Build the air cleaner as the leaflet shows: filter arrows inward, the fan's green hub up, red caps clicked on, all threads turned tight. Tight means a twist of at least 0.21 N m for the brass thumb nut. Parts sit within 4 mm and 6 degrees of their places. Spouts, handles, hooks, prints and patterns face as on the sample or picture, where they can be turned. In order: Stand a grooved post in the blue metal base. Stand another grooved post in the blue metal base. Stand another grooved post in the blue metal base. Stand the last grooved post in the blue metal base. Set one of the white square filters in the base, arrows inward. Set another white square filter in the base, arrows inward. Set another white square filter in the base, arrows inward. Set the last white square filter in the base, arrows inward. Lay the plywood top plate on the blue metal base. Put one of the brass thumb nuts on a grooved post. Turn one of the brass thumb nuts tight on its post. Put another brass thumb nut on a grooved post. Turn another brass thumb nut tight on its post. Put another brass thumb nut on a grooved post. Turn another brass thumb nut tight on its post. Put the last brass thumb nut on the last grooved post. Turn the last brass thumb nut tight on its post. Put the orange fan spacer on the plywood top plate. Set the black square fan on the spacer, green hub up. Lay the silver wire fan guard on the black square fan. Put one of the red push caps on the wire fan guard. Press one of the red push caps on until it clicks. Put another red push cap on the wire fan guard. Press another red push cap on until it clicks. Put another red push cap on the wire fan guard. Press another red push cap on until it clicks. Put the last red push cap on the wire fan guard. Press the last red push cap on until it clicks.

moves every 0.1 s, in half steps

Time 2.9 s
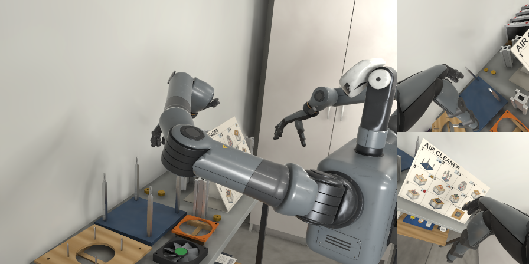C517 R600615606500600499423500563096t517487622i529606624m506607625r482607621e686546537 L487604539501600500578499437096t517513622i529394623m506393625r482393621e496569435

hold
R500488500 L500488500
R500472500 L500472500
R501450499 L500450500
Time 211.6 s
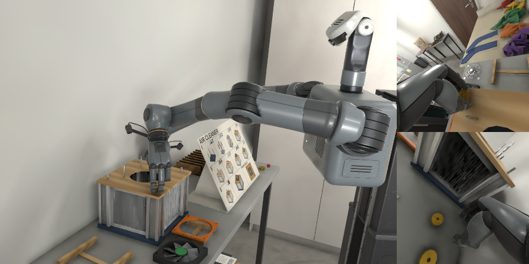C517 R461665597493599511456507410043t517517624i526577625m506577624r487540567e551575619 L474627512501600500475501597024t517475624i525436625m506433625r487460566e533552482

L500500502500544500500t500489498i500504498m500506498r500500498e502464476
L500498504500584500500t501485497i500505498m500508498r500500497
L502498502500602500500t501487497i500506498
L502498502502608500500r500500497
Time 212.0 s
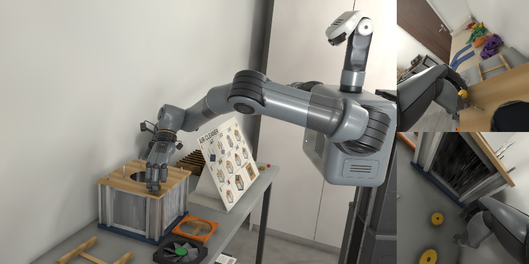C517 R461665597493599511456507410043t517517624i526577625m506577624r487540567e551575619 L474627513501600499527501596021t517472624i525436625m506434625r487460564e533543473

L504498500502608500500r500500497
L504498500500608502500
L504498500500610502500r500500497
L504498496500610500500e522482408
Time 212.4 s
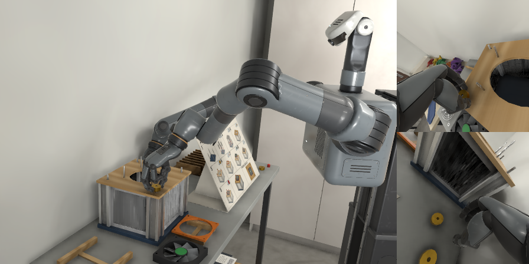C517 R461665597493599511456507410043t517517624i526577625m506577624r487540567e551575619 L475627514500600499589500545021t518473624i525437624m506434625r487460561e536535455

R500498498 L502500496502608500500
L501500494502608500500t499488497r500499498e525496421
L501498494500608500500
L499500494500602500500
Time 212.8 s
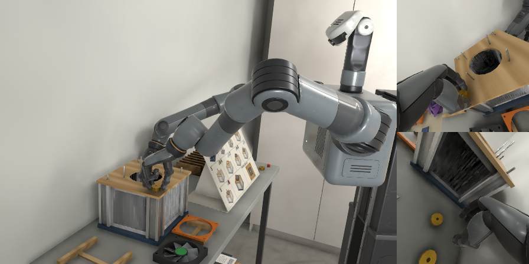C517 R461665597493599511456507410043t517517624i526577625m506577624r487540567e551575619 L476628514501600499594499465021t518472624i525436625m506434625r487459558e541533439

L497498492502562500500r500499499
L495498494502520500500
L495498494500502500500
L495498494
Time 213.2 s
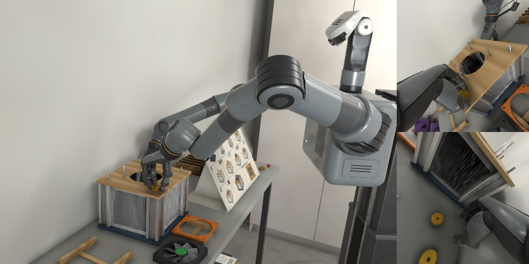C517 R461665597493599511456507410043t517517624i526577625m506577624r487540567e551575619 L476627513500600499580499440021t518472624i525436625m506434625r487458557e542531438

Lt499491498i500505499m500506498r500499499
R502500500 L496498496500496500500t500497499i500502499m500502499r500499500
L496496496500486500500t500501500i500499500m500499500r500501500e500500500
L494496497500450500500t500501500i500499500m500499500r500501501
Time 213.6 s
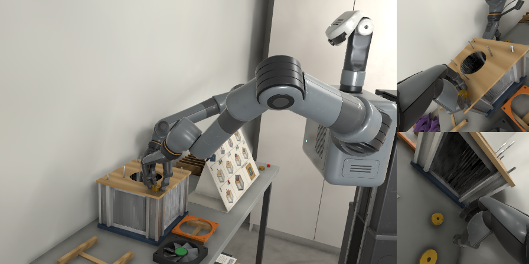C517 R461665597493599511456507410043t517517624i526577625m506577624r487540567e551575619 L476627513501600499585499447024t518474624i525435625m506433625r487458557e542531438

L494496497500414500500t500502500i500498500m500498500e487514515
L496496498500396500500t500502500i500498500m500497500
L496496502500390500500t500505500i501494500m500494500r500500501e476502568
L496498502500390500500i501494500m500496500r500501505
